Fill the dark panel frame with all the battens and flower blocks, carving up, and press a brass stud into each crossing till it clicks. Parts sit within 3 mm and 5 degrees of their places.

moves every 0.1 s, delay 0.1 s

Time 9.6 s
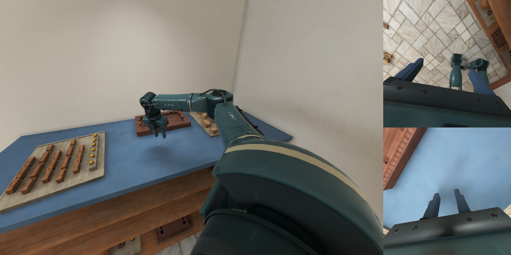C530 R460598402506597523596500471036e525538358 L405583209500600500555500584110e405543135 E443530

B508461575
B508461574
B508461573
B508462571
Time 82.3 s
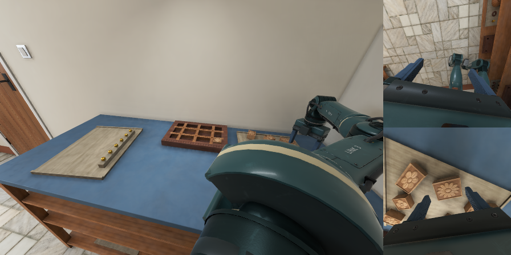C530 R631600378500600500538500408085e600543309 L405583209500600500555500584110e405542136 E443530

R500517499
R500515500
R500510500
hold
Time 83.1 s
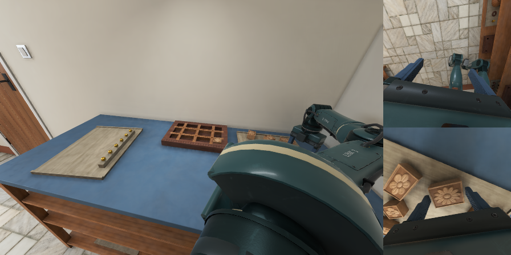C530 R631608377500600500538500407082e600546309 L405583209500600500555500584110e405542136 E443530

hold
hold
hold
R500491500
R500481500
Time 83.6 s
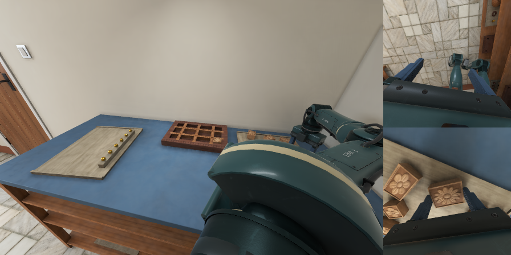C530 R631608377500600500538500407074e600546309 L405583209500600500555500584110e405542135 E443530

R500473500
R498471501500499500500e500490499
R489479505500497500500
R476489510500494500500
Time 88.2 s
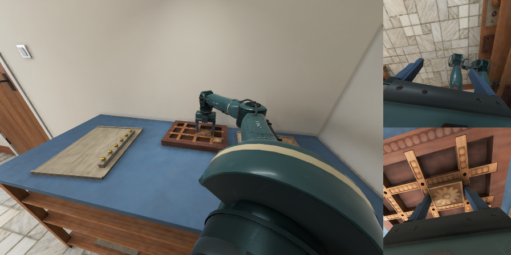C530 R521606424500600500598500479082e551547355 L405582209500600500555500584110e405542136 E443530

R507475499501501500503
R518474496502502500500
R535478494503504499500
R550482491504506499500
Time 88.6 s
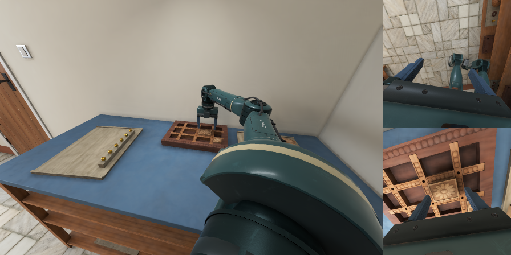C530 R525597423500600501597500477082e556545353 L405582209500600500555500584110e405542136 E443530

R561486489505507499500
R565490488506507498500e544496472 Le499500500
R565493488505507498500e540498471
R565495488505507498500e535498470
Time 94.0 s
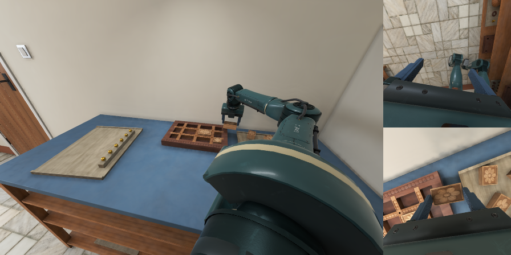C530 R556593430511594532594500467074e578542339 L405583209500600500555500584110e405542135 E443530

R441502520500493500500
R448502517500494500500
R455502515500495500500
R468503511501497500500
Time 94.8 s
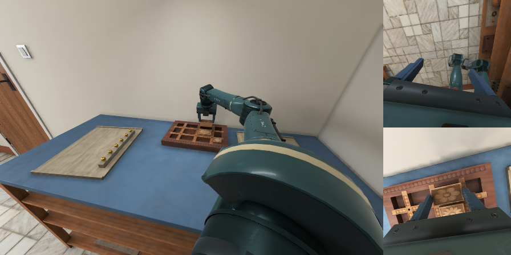C530 R525596440508594533598500478074e554545354 L405583209500600500555500584110e405542135 E443530

R500505500
hold
hold
hold
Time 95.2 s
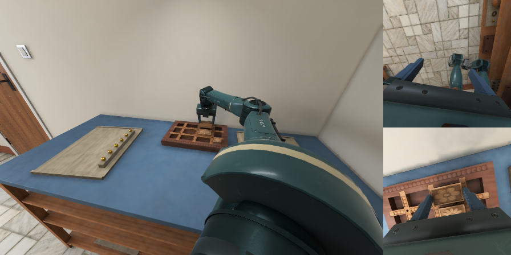C530 R525597440508594533598500479074e554545354 L405583209500600500555500584110e405542135 E443530

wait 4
R501499500
hold
hold
hold
R501504500501500500500
R502508500502499500500
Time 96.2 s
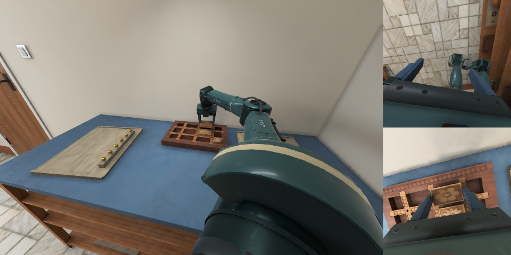C530 R525597440507594534598500478074e554545354 L405583209500600500555500584110e405542135 E443530

R502510500
R500511500
R499514500
R499518500500500500500
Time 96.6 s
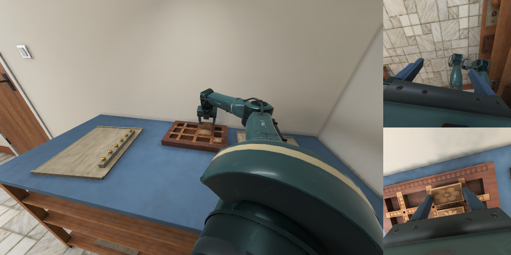C530 R526600441508593536598500479074e555545354 L405583209500600500555500584110e405542136 E443530

R500515500
hold
hold
R502503500
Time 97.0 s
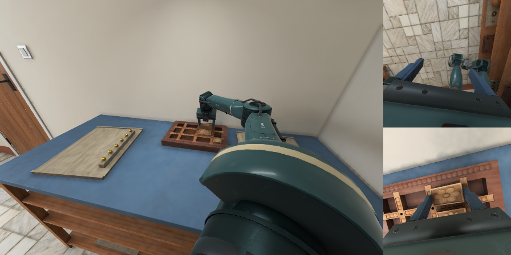C530 R525603441508593537598499480075e555546354 L405583209500600500555500584110e405542136 E443530

R502498500
R502491500
R500484500
R499485500
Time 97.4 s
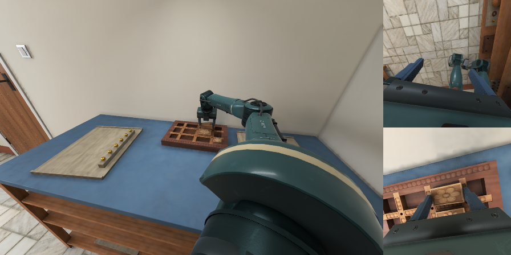C530 R526601440508593536598500479075e555546353 L405582209500600500555500584110e405542135 E443530

R500490500
R500495500
hold
hold
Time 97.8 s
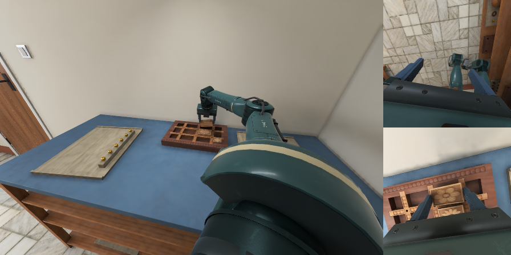C530 R526597440508593536598500479075e556545353 L405582209500600500555500584110e405542135 E443530

hold
hold
R499505500
R499510500500501500500
R499510499
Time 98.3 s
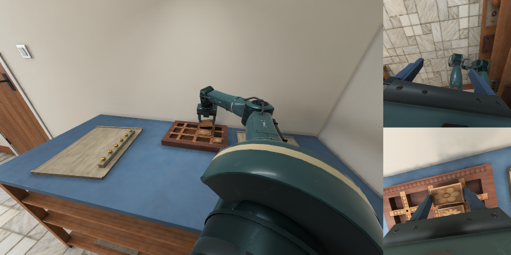C530 R526597441508593536598500479075e555545353 L405582209500600500555500584110e405542135 E443530

R500508499
R500509500
R501511500
R500510500e499499501
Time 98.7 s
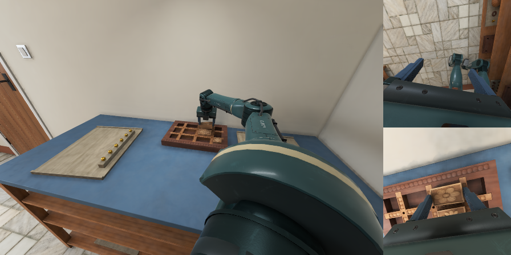C530 R525602440508593536598500478075e555546353 L405582209500600500555500584110e405542136 E443530

R500509500e499498502
R500510500
hold
hold
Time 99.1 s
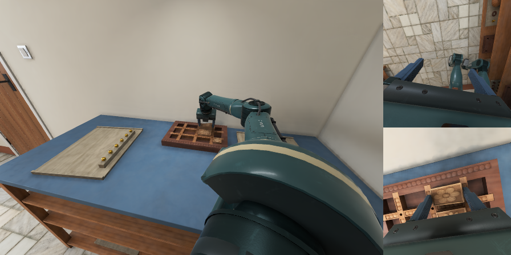C530 R525603441509593536598499478076e554545354 L405583209500600500555500584110e405542136 E443530

hold
R500500500
R500492500
R500485500
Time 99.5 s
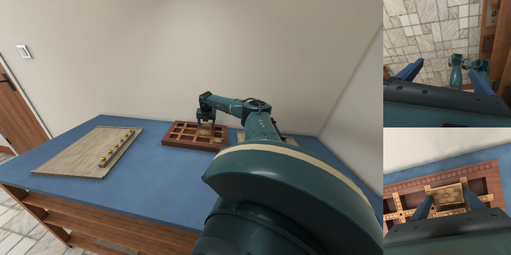C530 R525603440508593536598499479076e555545353 L405583209500600500555500584110e405542135 E443530

R500483500
R500490500
hold
hold
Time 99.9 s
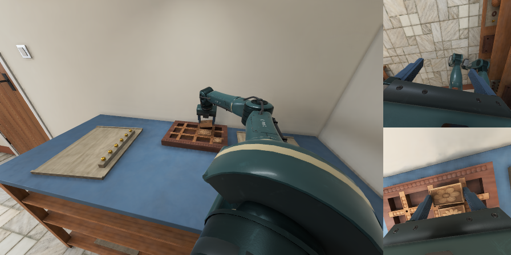C530 R525598440508593536598500478076e555544353 L405582209500600500555500584110e405542135 E443530

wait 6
R500505500500499500500
R501509500
R501511500
R501511500
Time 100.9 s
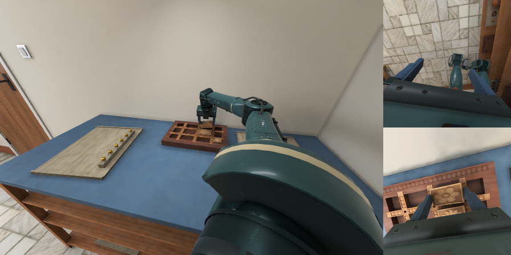C530 R525600440508593536598500479076e555545353 L405582209500600500555500584110e405542135 E443530

R500512500
R500512500
R500510500
hold
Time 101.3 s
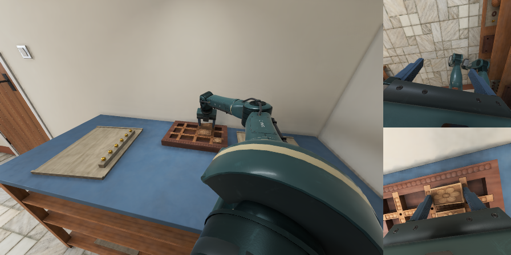C530 R526603441508593536598499479076e555545354 L405583209500600500555500584110e405542136 E443530

R500509500
hold
R500507500
R500500500
R500492500
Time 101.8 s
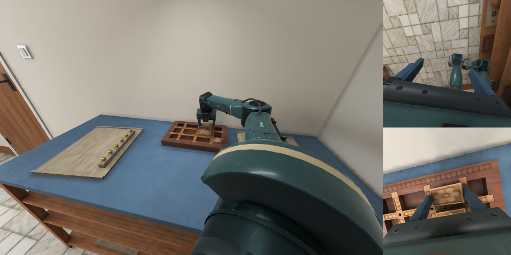C530 R526603441509593536598499479076e555546354 L405583209500600500555500584110e405542136 E443530

R500485500
R500483500
R500490500
hold
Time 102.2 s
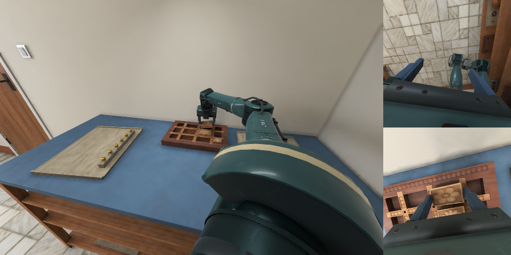C530 R526599441508593536598500479076e555545353 L405582209500600500555500584110e405542136 E443530

hold
hold
hold
R507500498500500501500
R515499495501500503500
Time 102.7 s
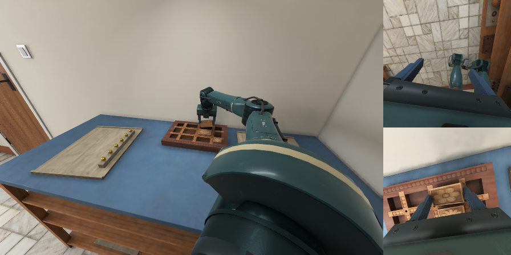C530 R526598440508593536598500479076e555544353 L405582209500600500555500584110e405542135 E443530

R526498492501500505500
R532498490501500507500
R535499488501500508500
R535499488501500507500
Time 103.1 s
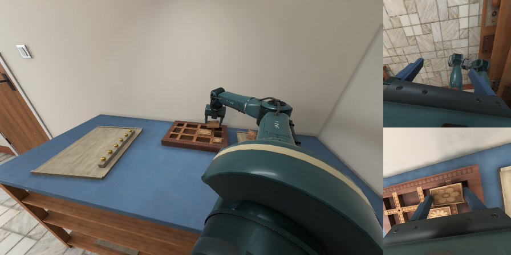C530 R537597437500593537597508479076e566543348 L405582209500600500555500584110e405542135 E443530

R533500489501500507500
R529502491501500506500e524500482
R521505494501500504500
R512508496
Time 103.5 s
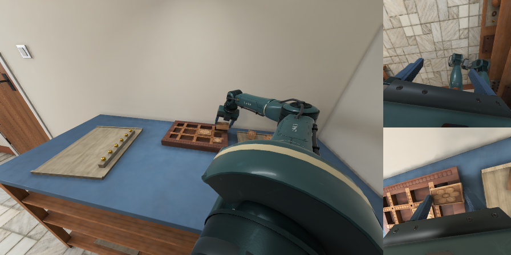C530 R551598433491592539596518479076e578542340 L405582209500600500555500584110e405542136 E443530

R506509498500500501500
R501508499500500501510
R500505500500500500500
hold
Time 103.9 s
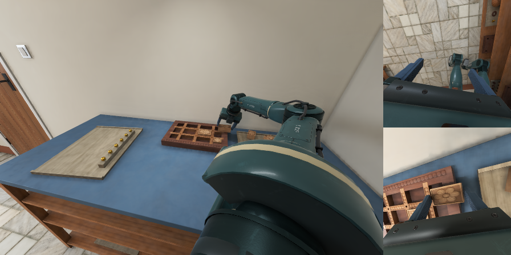C530 R553601432490591539596519480084e580542338 L405582209500600500555500584110e405542135 E443530

R500500500
R500499500500500499500
R500497500499500496500
R500495500497500494500
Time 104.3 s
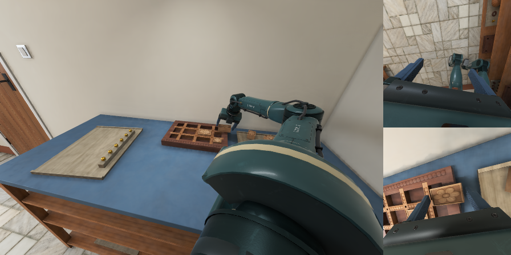C530 R553601432491592539596518480086e580542338 L405582209500600500555500584110e405542135 E443530

R500494500497500492500
R500493500497500490500
R500493500497500491500
R500495501498500493500
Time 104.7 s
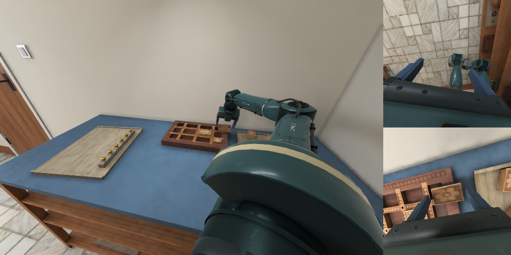C530 R553598432502594535598505479086e577542341 L405582209500600500555500584110e405542135 E443530

R500497501499501496500
hold
hold
hold
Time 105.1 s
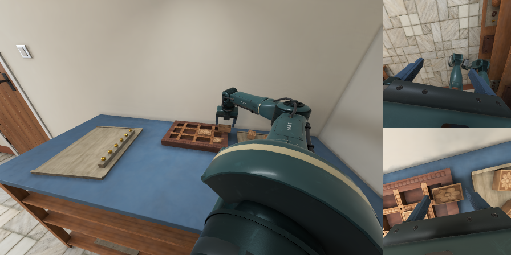C530 R553597432507594534598500478086e575542342 L405582209500600500555500584110e405542135 E443530

hold
R500503499
R500506499
R500506500
R500505500
R500504500
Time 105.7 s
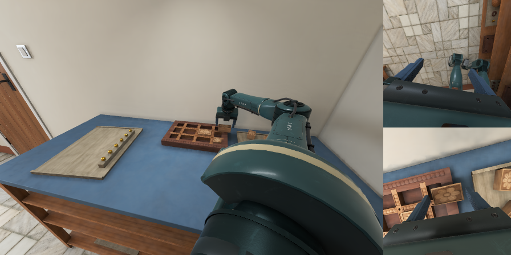C530 R553599432507594534598500478086e575542342 L405582209500600500555500584110e405542135 E443530

hold
hold
R500500500500500500479
hold
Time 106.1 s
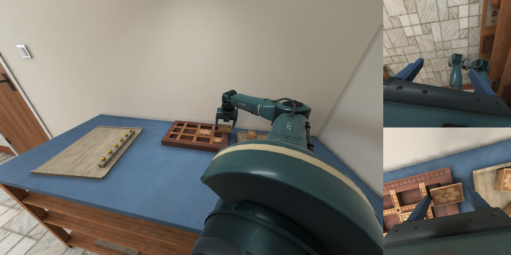C530 R553600432507594534598500478086e575542342 L405582209500600500555500584110e405542135 E443530

hold
hold
hold
hold
R500491500
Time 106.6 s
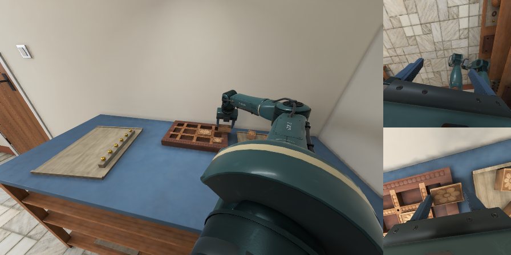C530 R553600432507594534598500478074e575542342 L405582209500600500555500584110e405542135 E443530

R498482500
R490477503
R478477507
R461483513
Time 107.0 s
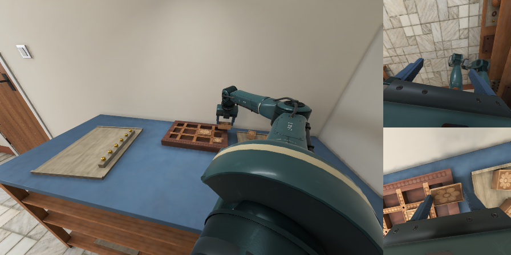C530 R551594432507594534598500478074e574542343 L405582209500600500555500584110e405542136 E443530

R450492516
R450502516
R460509513
R475513508500499500500
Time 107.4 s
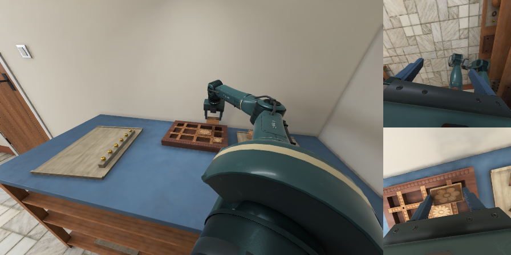C530 R532590438507594533598500478074e560543351 L405582209500600500555500584110e405542135 E443530

R488514504
R496511501
R498507500
R500505500
